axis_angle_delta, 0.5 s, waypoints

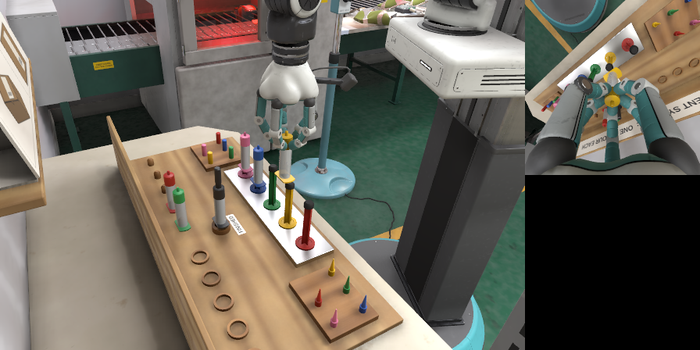R 458 249 234, -1 0 -100, 92 39 -1, 17, tips 0 -16 145, 15 -5 145, 9 13 145, -10 13 145, -16 -5 145. Base. Camera 554 879 588, -7 -82 -56, -100 8 1

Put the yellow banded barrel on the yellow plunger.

position: -1.3 -0.5 -1.8; rotation: -0.04 0.01 -1.00 0.5; gripper: 0.2; thumb: 0.0 2.0 -1.4; index: -2.6 0.8 -1.9; middle: -1.6 -2.2 -1.9; ring: 1.5 -2.2 -1.8; little: 2.8 0.7 -2.0
base: 0.0 0.0 0.0
